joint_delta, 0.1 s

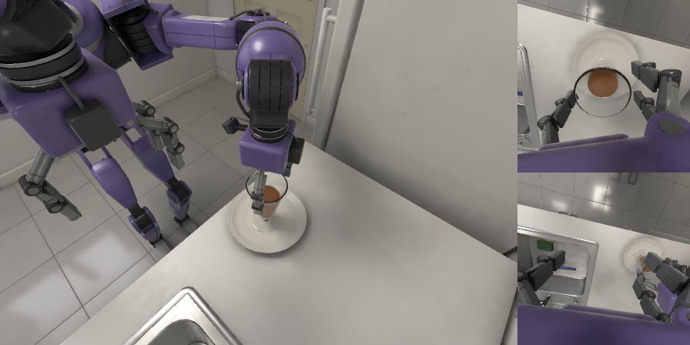R joints 150 64 -98 82 -59 98 -133, 609 -127 310, 0 0 -100, 0 100 0, 128. L joints 113 51 -63 75 -90 102 -106, 682 93 142, 0 0 -100, -42 91 0, 103. Torso joints 410. Camera 898 -156 595, -44 46 -77, 73 68 -1

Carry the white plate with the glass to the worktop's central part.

R498502501503501496503500 L503500500498501503500500
